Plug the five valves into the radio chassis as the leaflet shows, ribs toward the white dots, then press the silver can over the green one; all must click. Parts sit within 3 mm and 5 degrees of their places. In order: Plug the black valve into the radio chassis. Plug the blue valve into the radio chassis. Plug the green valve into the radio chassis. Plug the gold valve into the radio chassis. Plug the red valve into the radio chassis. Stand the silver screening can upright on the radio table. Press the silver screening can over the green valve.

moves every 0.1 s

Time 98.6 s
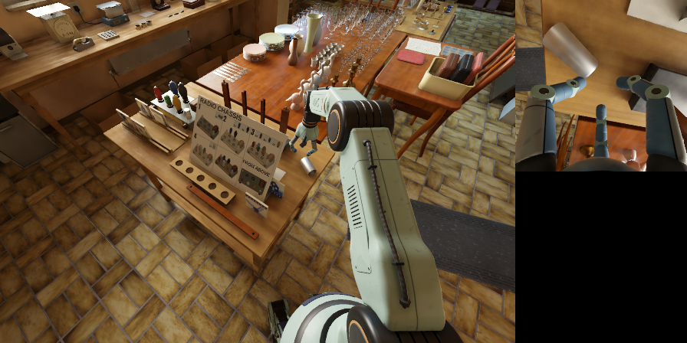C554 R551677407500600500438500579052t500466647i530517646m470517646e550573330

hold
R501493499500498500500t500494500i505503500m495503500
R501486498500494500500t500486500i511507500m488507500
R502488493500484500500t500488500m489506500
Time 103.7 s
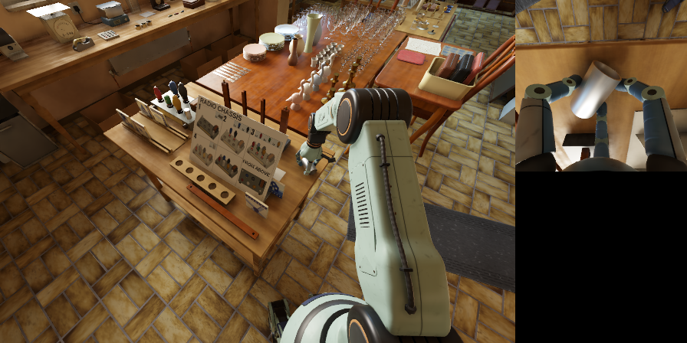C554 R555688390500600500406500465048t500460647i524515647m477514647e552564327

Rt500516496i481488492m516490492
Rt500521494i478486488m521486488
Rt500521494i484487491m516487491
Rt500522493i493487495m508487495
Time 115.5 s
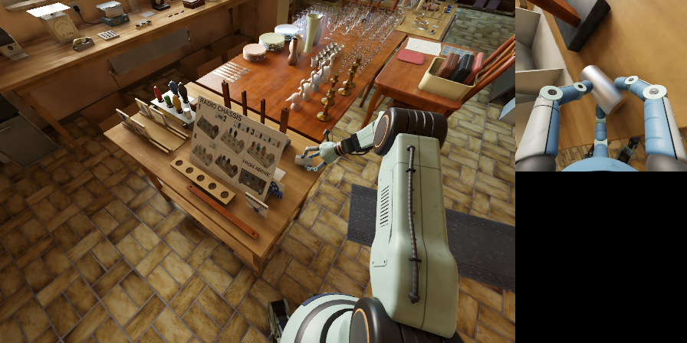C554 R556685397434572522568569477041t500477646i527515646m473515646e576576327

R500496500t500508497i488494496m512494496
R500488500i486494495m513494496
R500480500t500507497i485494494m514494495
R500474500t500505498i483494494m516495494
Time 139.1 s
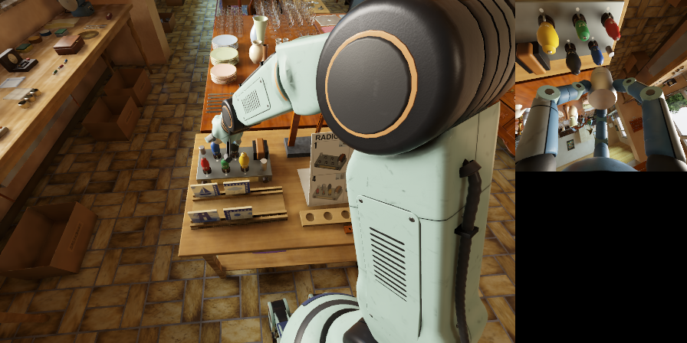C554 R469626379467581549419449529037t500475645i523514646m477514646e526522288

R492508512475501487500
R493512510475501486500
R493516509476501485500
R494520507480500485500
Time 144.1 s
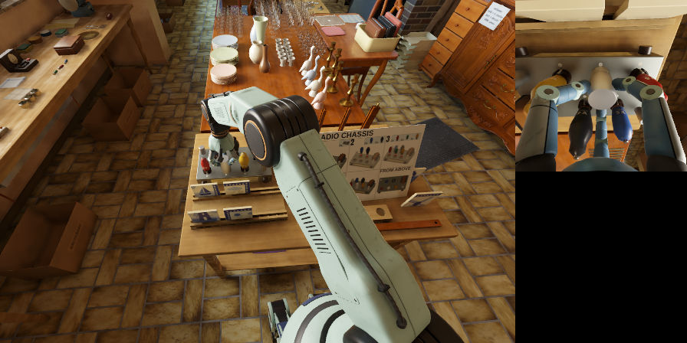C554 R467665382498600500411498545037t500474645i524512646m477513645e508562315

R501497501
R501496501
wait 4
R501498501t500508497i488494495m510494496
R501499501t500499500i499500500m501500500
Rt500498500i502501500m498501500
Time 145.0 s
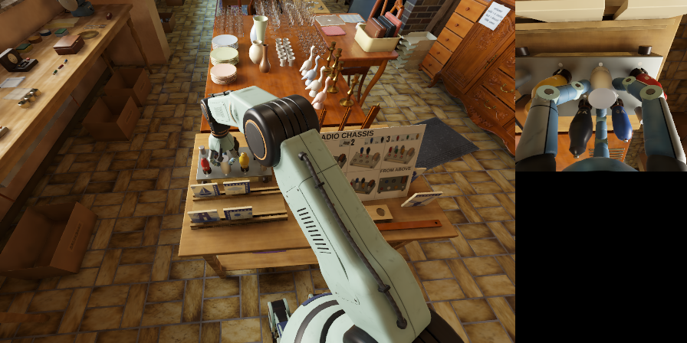C554 R467665382498600500411498545039t500473646i525513647m477514646e508562315

R501500501t500496500i503502500m497502500
Rt500496500i503502500m496502500
hold
Rt500499500
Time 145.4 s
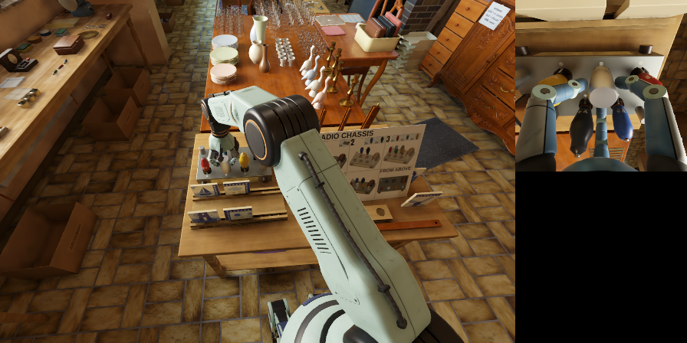C554 R467665382498600500411498545047t500469646i529515647m473516646e508562315

Rt500499500i501501500
R500498500t500499500m499500500
R500491500t500498500m498500500
R500482499i500501499
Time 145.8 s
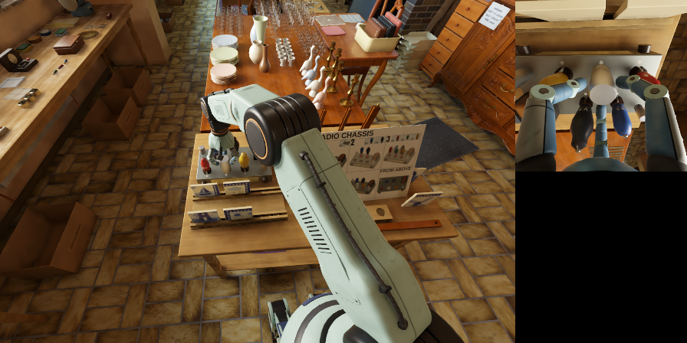C554 R467662382498600500411498545050t500467646i530516647m472516646e509561315

R500472499t500499501
R500465499
R501462499502501502500m500501500
R502464497505501504500
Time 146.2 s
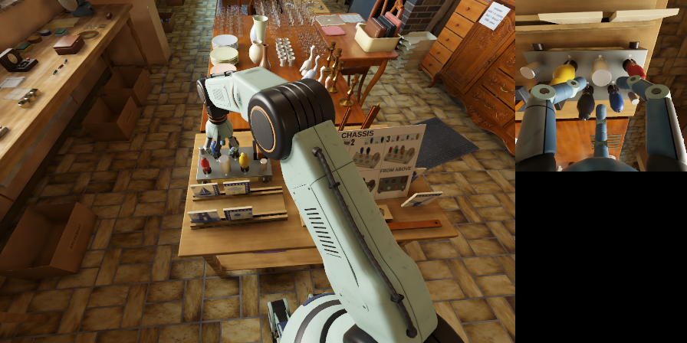C554 R467647382496600503411495545051t500466647i530517646m471517646e511553311

R504464494511502509500
R507466490517502513500
R511471487521502514500
R512478485523502514500
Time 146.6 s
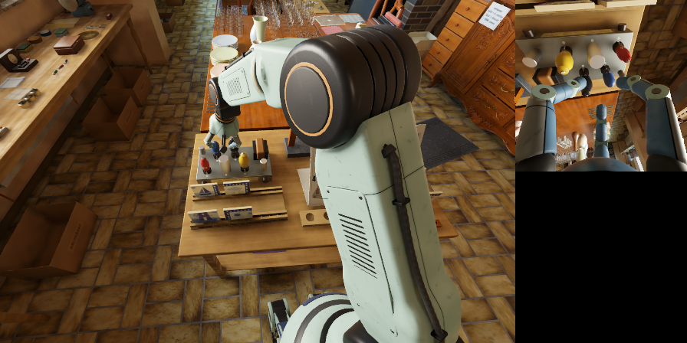C554 R470633378478593530416466542051t500466647i530517646m471517646e520531298

R512483484523502513500
R513487482522502513500
R514492480520501512500
R515496480518501510500
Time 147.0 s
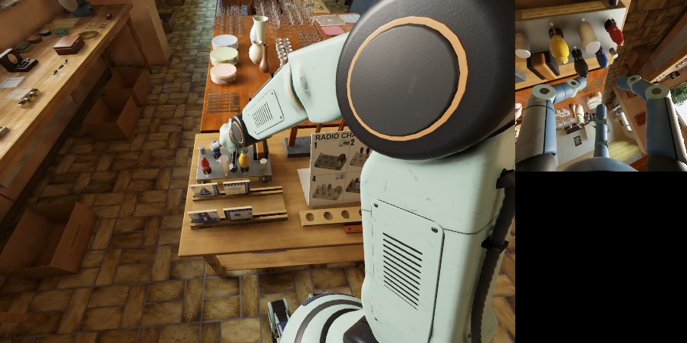C554 R475627371464573558425440529051t500466647i530517646m471517646e529519284

R513499483513501507500
R510500487508501504500
R505501493
hold
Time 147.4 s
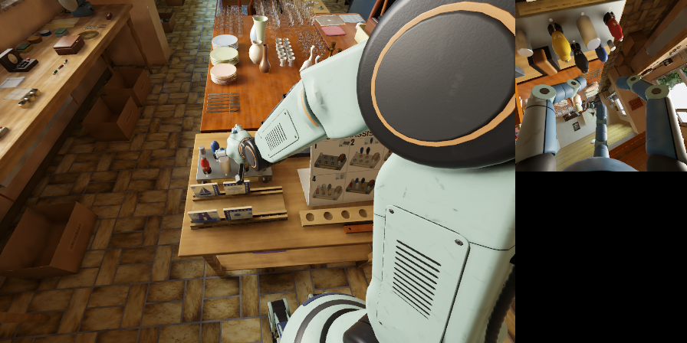C554 R479626366461564566429433523051t500466647i530517646m471517646e532516280

hold
hold
hold
R500500499
hold
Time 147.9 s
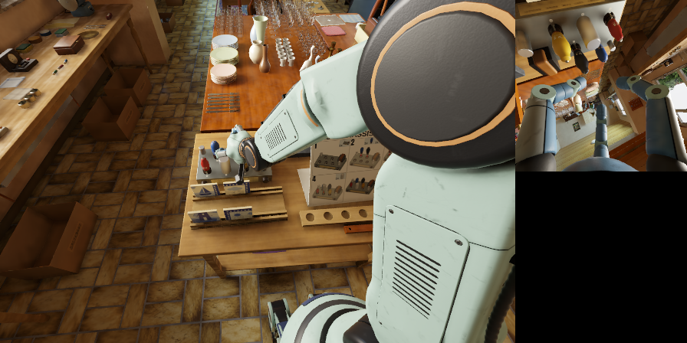C554 R479627366461564566429433523051t500466647i530517646m471517646e532516280

R500500500
hold
hold
hold
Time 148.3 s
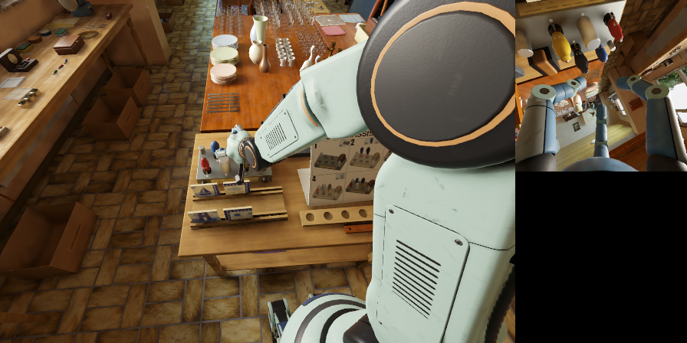C554 R479627366461564566429433523051t500466647i530517646m471517646e532516280

hold
hold
hold
hold
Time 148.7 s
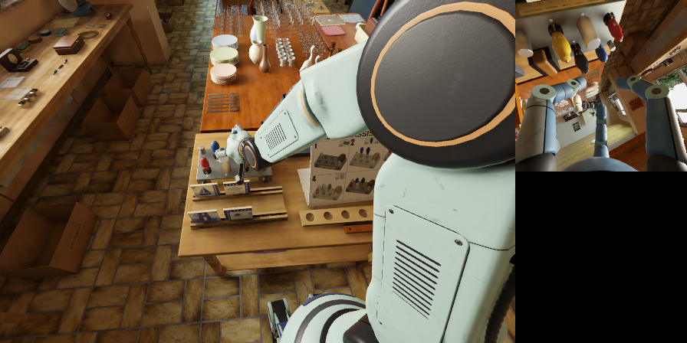C554 R479627366461564566429433523051t500466647i530517646m471517646e532516280

done
